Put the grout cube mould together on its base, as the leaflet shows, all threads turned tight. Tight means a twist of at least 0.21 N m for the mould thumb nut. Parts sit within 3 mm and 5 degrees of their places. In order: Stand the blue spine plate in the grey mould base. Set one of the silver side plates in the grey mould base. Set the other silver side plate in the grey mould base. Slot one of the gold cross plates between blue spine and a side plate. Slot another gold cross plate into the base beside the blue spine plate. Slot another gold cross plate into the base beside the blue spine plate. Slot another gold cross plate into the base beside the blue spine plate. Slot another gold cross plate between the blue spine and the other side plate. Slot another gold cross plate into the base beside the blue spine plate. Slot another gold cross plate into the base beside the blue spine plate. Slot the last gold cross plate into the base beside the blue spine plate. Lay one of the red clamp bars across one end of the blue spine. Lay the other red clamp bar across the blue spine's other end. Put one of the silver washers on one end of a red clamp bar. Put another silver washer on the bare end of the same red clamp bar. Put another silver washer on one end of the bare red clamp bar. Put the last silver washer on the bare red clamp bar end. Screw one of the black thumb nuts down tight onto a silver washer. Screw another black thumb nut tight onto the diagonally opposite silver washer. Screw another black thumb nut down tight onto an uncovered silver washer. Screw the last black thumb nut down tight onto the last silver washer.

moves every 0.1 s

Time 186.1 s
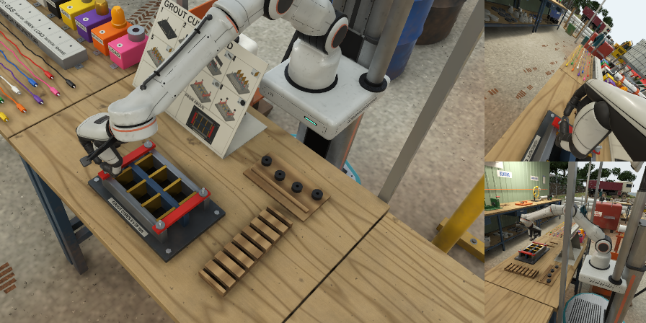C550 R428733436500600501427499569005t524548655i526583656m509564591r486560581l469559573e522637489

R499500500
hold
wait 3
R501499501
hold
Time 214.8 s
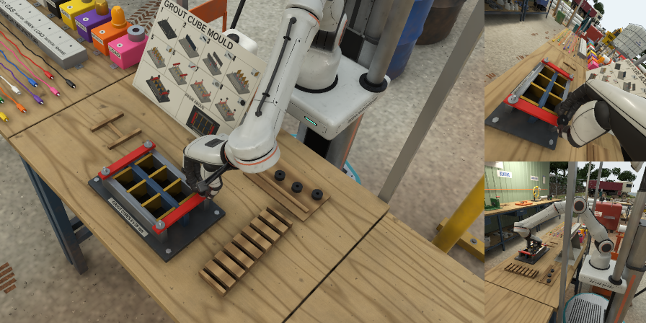C550 R491732422501600499440501580017t518548676i535585678m508587678r486561579l469560572e548624487

R501499502500519499500
R501499502500514499500t510527491i496485495
R501499502500509499500
R502499502500508499500
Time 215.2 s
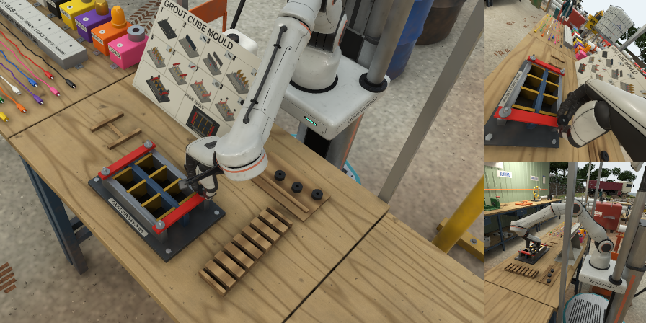C550 R490732422501600499458501591017t517548676i535584678m508587678r486561579l469560572e545628483

R502499503500508499500t512527490m500485493
R500499501500498500500
hold
Rt513527490i495485494
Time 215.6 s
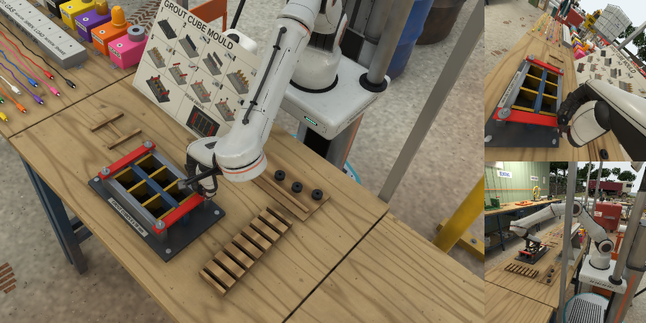C550 R491732422500600499459501591017t518548676i536585678m509587678r486561579l469560572e545629483

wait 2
Rt509518495i497490497m499490496
R500500501t502504499i500497499m500498499
Rt500499500i500501500m500501500
R500497502t500499500i500501500m501501500
